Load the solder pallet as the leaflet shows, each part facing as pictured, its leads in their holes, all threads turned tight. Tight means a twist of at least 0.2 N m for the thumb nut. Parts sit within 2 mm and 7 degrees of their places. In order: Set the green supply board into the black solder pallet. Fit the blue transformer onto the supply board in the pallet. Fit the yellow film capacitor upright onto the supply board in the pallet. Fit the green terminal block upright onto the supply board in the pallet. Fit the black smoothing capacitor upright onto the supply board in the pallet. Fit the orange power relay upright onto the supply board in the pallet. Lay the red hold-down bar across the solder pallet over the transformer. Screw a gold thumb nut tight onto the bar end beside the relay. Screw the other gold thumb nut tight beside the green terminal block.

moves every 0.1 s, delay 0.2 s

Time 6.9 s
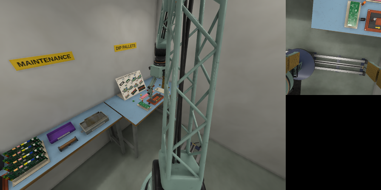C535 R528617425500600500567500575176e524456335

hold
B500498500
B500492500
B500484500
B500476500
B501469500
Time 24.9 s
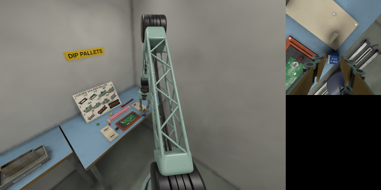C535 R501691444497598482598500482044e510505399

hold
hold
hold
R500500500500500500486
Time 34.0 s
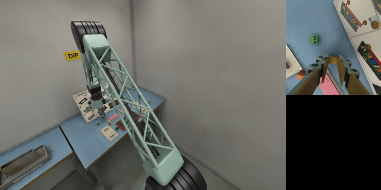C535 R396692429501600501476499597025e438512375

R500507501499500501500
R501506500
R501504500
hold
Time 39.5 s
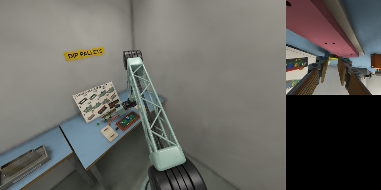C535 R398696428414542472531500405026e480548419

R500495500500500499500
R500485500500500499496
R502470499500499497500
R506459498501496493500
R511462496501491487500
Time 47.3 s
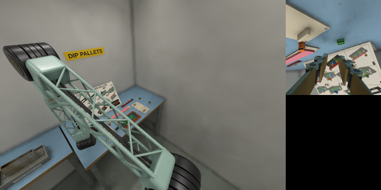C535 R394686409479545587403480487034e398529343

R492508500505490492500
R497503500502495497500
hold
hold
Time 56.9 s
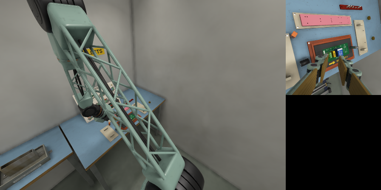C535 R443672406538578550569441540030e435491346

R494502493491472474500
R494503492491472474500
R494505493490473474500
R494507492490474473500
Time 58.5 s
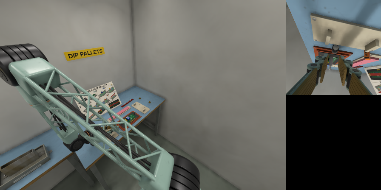C535 R434689395549550571418500557030e393528334

R500508501501501500500
R500517502
R499519502
R500514500
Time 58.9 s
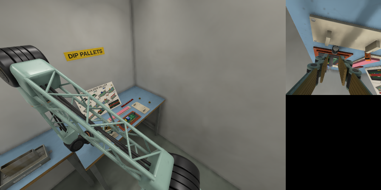C535 R434691395550549571418500558030e393530335

R500507500500500500500
R500503500
hold
hold
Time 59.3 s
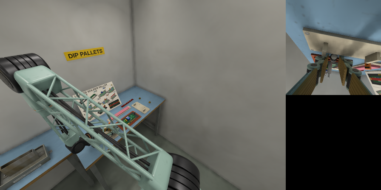C535 R434696395551548571419500558030e390537336

hold
R500501500
hold
hold
R500501500500500500486
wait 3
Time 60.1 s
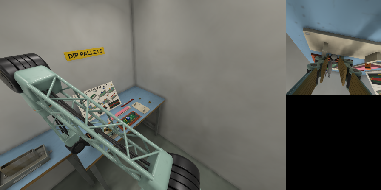C535 R434696395551548571418500558030e389537336

hold
hold
R500495500500501501500
R500486501500501502497
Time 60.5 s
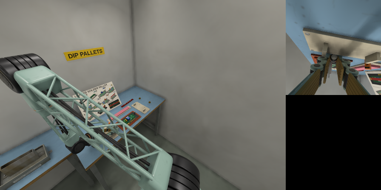C535 R434696395551549571418500558019e389537336

R499481504503505507497
R497483509507512516497
R496488513511518523497
R496491516513522527500
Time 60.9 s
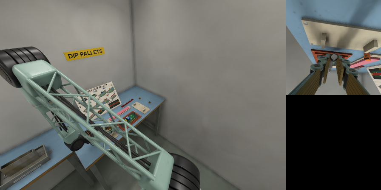C535 R434690396550550570422492562019e393531336

R495494517513524528500
R495495517513525528500
R495496516514525528500
R494496517514525527500
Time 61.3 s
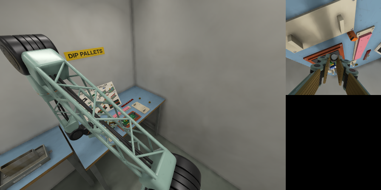C535 R432687403552558563457453578019e401522341

R495496517514526526500
R495498517513527525500
R495499516513528524500
R495499516513529523500
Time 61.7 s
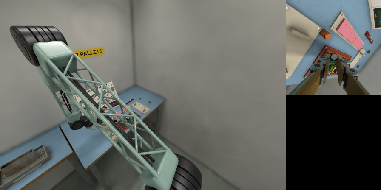C535 R430685410551565556511430571019e409516347

R494500516513529523500
R495501516513529522500
R495500516514530521500
R495501517513531520500
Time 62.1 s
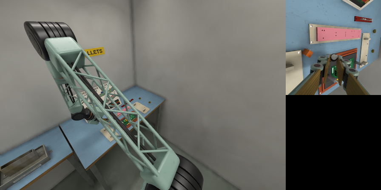C535 R427685417550572547561432540019e416513353

R495501517513532519500
R495501517513532518500
R494502516513533517500
R495503516513533516500
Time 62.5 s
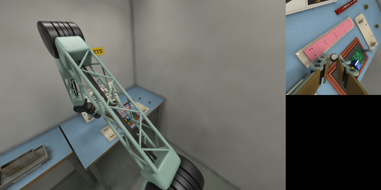C535 R425686424549578538586450491019e421513358

R495505517513533515500
R495505517513534515500
R496504516512533513500
R496503514511531511500
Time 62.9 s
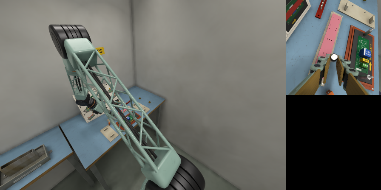C535 R423687431548583529577476441019e424515365

R496503512509526509500
R497503509507519507500
R498502506504511504500
R500501502502504502500
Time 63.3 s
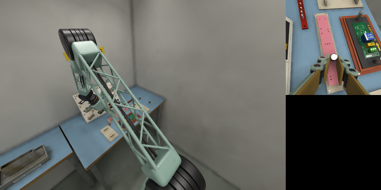C535 R421689437547586521546496411019e427518371

R500500500
hold
hold
R500502501500500500500
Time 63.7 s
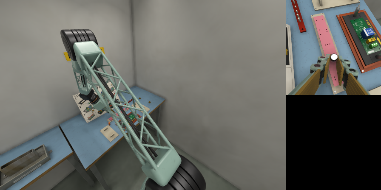C535 R421689438546587520540500408019e428519372

R500502501499501500500
R500502501
R500501501
R499502501
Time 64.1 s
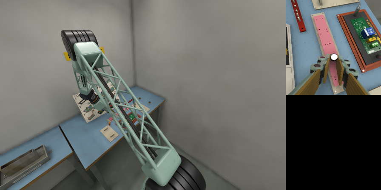C535 R421690438546587519539499408019e428519373

R499503500
R500503500
R500502500
hold
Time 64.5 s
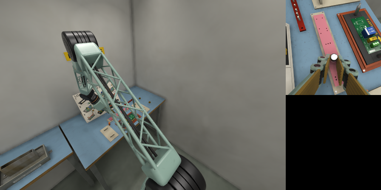C535 R421691438546587519539499408019e428520373

hold
hold
R500500500500501500512
hold
R500500500500500500500
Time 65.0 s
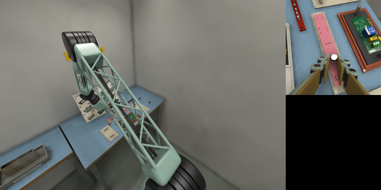C535 R421691438546587519539499408019e428521373

hold
R500495500
R500487500
R502479500499500503500
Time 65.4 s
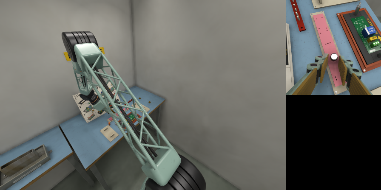C535 R421691438546587519539499408031e428521374

R504475501497501509500
R508481502494503515500
R511493503491503521500
R512503505490503524500
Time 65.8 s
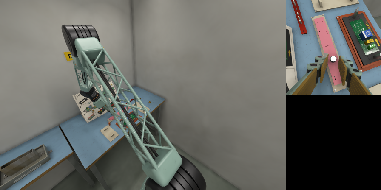C535 R422683439542589518539500408031e433513372

R511504505491504522500
R508503504493503518500
R505502503495502513500
R504501502496502509500
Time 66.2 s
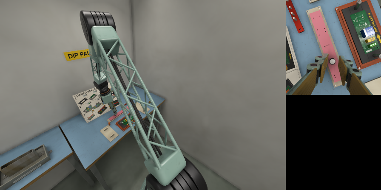C535 R426682440514599506534500406031e452503377

R502501502498501505500
hold
hold
hold
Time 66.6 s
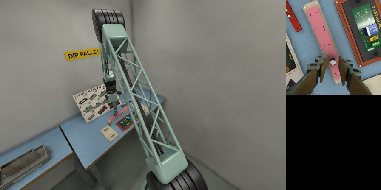C535 R427683441501600500532500405031e461502381

R500510499499502500500
R500518499499503500500
R500520500
R500513500
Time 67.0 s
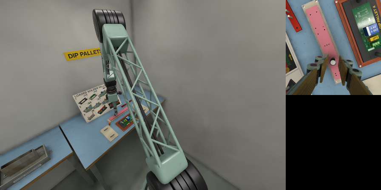C535 R427684441500600500531500405031e460503382

R500507500
hold
hold
R500500500
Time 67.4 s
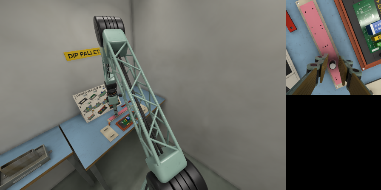C535 R428691441500600499530499405031e459507385

hold
hold
R500500500500500500485
hold
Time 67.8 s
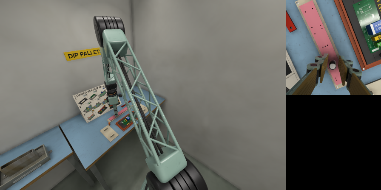C535 R428691441500600499530499405031e459507385

hold
hold
R500494500
R500485500500500500497
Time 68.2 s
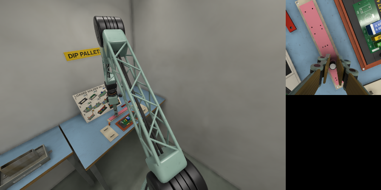C535 R428691441500600499530499405019e459507385

R505475499500500500497
R515469497
R531472494
R547483489500499500500
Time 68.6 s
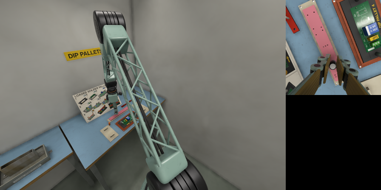C535 R429683440500600500530500405019e461503382

R557495488
R560502487499499500500
R556509488499499499500
R548518490499498498500
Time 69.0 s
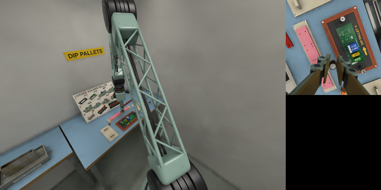C535 R449677436499600501531501405019e473493378

R535523492
R518524496
R505518498
R500509500
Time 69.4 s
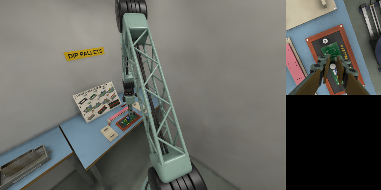C535 R467684432499600500533501405019e484493382

hold
hold
hold
R501502500500501500500
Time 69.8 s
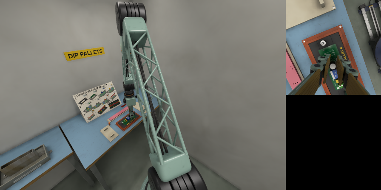C535 R468688432500600500533500405019e484496386

R501503500
R500503500500501500500
R500502500
R500502500
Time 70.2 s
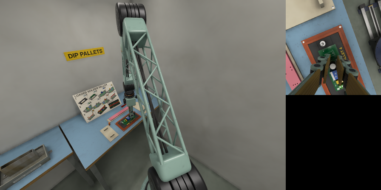C535 R468689432500600500532500405019e484496386

R500503500
R500503500
hold
R500501500
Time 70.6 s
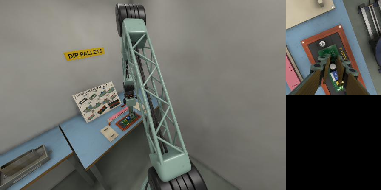C535 R468690432500600500531500405019e483497387

hold
hold
R500500500500500500509
hold
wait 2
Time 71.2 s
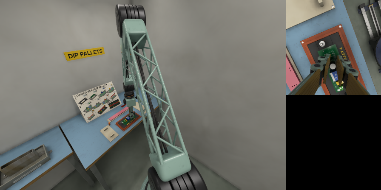C535 R468690432500600500531500405019e483497387

hold
hold
R500495500
R500485500
R498478499500494499500
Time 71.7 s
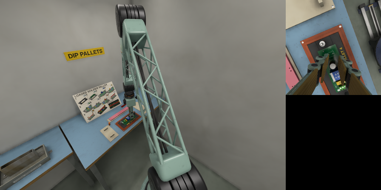C535 R468690432500600500531500405028e483497387

R494479497501483496500
R489487495501472494500
R486495493500465492500
R485500493500461491500
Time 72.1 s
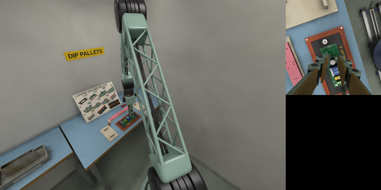C535 R467683432502600501542500409028e483492382

R484502493499461490500
R485501492499461490500
R485502493499461490500
R485502493499461489500
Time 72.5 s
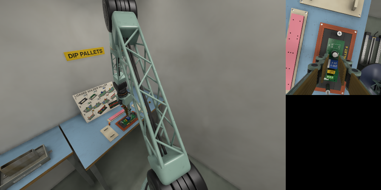C535 R461681429513599505583492445028e472492377

R485501493498462489500
R485501493498462489500
R486501492498462489500
R485502492497462488500
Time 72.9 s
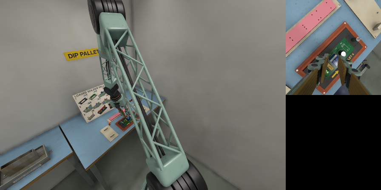C535 R454682426523596513597477500028e461493372

R485502493497462488500
R485502493497462488500
R485502492497463487500
R484501493498463487500
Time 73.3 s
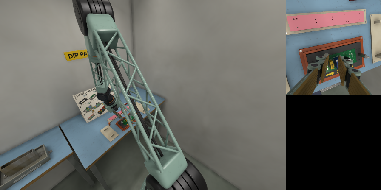C535 R448683423528593524576463553028e451495367

R484501493497462487500
R485501492497462487500
R484501493497463486500
R484502492497463486500
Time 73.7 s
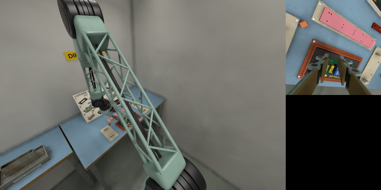C535 R441683419529589536527456586028e442496361

R484502492497463486500
R484502492498463487500
R483502492498463487500
R483502491498463486500
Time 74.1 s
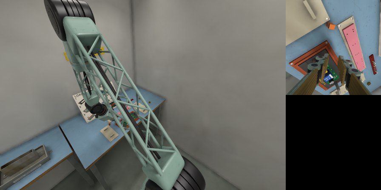C535 R435684416524585547468461586028e435498357

R482502492498463486500
R482502492498462487500
R482501492498462488500
R483501491499464489500
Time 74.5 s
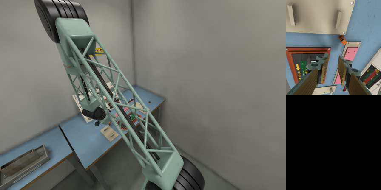C535 R427685413513583555420476555028e431499353

R484502492500466490500
R486502494501471492500
R490501496501479494500
R494500497501487497500
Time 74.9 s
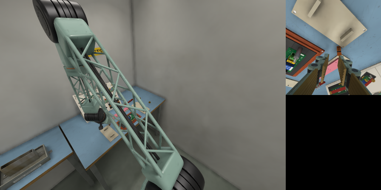C535 R420686409497582557400494505028e431499353

hold
R499500500
hold
hold
